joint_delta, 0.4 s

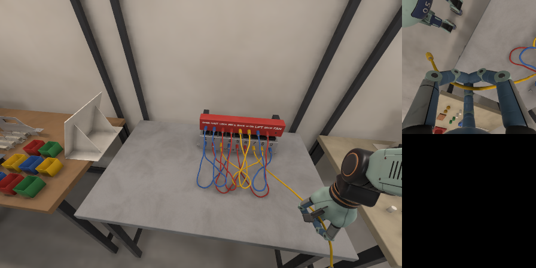R joints 15 -4 135 2 44 -17, 291 -79 1053, 0 -1 -100, 100 0 0, 0, tips 0 -6 131, 5 2 131, -6 2 131. Torso joints 305. Base. Camera 53 222 1565, 75 11 -66, 14 -99 0

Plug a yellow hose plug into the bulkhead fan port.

R498529543508431596517t500517486i477487477m523488477
